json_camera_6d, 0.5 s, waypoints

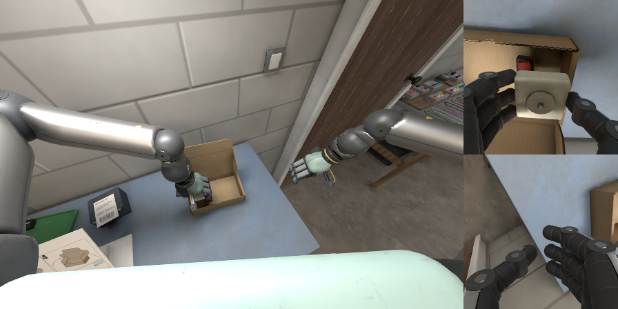R 265 89 622, -38 55 75, -92 -17 -34, 7, tips 0 -13 145, 23 12 146, 0 12 146, -23 12 146. L -141 153 617, 3 50 87, -97 24 -10, 52, tips 0 35 145, 23 -34 146, 0 -34 147, -23 -34 147. Base. Head -3 52. Camera 707, 0 -61 -79
{"right": {"position": [0.265, 0.089, 0.622], "rotation": [0.058, 0.820, -0.570, -0.923, -0.173, -0.343], "gripper": 0.007, "thumb": [0.000, -0.013, 0.145], "index": [0.023, 0.012, 0.146], "middle": [0.000, 0.012, 0.146], "ring": [-0.023, 0.012, 0.146]}, "left": {"position": [-0.141, 0.153, 0.617], "rotation": [0.256, 0.834, -0.490, -0.966, 0.236, -0.103], "gripper": 0.052, "thumb": [0.000, 0.035, 0.145], "index": [0.023, -0.034, 0.146], "middle": [0.000, -0.034, 0.147], "ring": [-0.023, -0.034, 0.147]}, "base": [0.000, 0.000, 0.000], "head": [-0.054, 0.906]}

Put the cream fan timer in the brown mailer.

{"right": {"position": [0.266, 0.090, 0.622], "rotation": [0.058, 0.820, -0.570, -0.923, -0.173, -0.343], "gripper": 0.008, "thumb": [0.000, -0.014, 0.145], "index": [0.023, 0.012, 0.147], "middle": [0.000, 0.012, 0.147], "ring": [-0.023, 0.012, 0.147]}, "left": {"position": [-0.049, 0.115, 0.659], "rotation": [0.258, 0.837, -0.482, -0.966, 0.209, -0.155], "gripper": 0.037, "thumb": [0.000, 0.026, 0.143], "index": [0.023, -0.028, 0.145], "middle": [0.000, -0.028, 0.146], "ring": [-0.023, -0.028, 0.146]}, "base": [0.000, 0.000, 0.000], "head": [-0.057, 0.904]}
